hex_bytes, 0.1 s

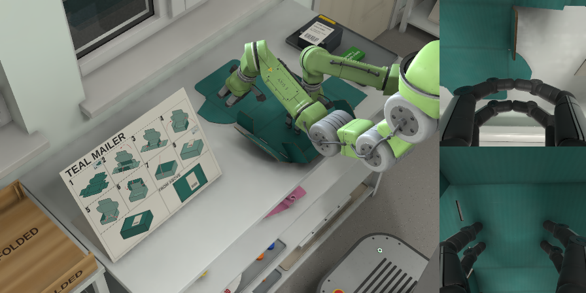R 271 1353 1270, -1 100 0, -71 0 -71, 93, tips 19 -54 146, 18 55 146, -18 54 146, -18 -54 146. L 30 1268 1282, -28 92 28, -70 0 -71, 0, tips 18 8 130, 18 -5 131, -18 -6 131, -18 6 131. Base. Camera 1370, 0 76 65, 100 0 0

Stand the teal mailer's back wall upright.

80080080080080080061C8008008008008008008008008008008008007EB7FC8407FB7DA801FFF800800800800800800800800800800800800800800800
